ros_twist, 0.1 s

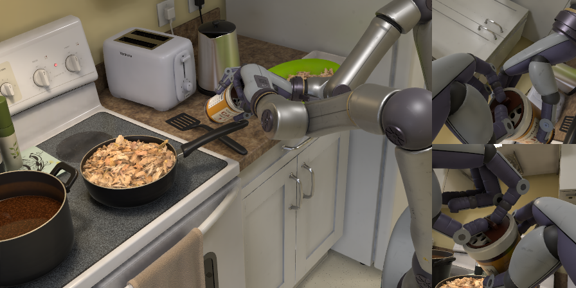R 533 -30 1138, 71 55 -44, 59 -14 79, 59, tips 18 10 137, 26 85 138, 6 87 138, -15 86 134. L 504 -17 1169, 67 -42 -61, -18 70 -69, 0, tips 18 -42 112, 24 -62 113, 5 -31 79, -11 -28 71. Camera 67 1181 1836, 33 -78 -53, -93 -35 -5

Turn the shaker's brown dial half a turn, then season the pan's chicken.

right_twist: {linear: {x: 0.000, y: 0.000, z: 0.000}, angular: {x: 0.00, y: 0.00, z: 0.00}}
right_gripper: {position: 0.045}
right_thumb: {thumb_x: 0.000, thumb_y: 0.000, thumb_z: 0.000}
right_index: {index_x: 0.000, index_y: 0.000, index_z: 0.000}
right_middle: {middle_x: 0.000, middle_y: 0.000, middle_z: 0.000}
right_ring: {ring_x: 0.000, ring_y: 0.000, ring_z: 0.000}
left_twist: {linear: {x: -0.006, y: 0.005, z: 0.003}, angular: {x: 0.00, y: 0.00, z: 0.00}}
left_gripper: {position: 0.000}
left_thumb: {thumb_x: 0.001, thumb_y: 0.020, thumb_z: 0.008}
left_index: {index_x: 0.001, index_y: -0.023, index_z: 0.002}
left_middle: {middle_x: 0.000, middle_y: 0.000, middle_z: 0.000}
left_ring: {ring_x: 0.000, ring_y: 0.000, ring_z: 0.000}
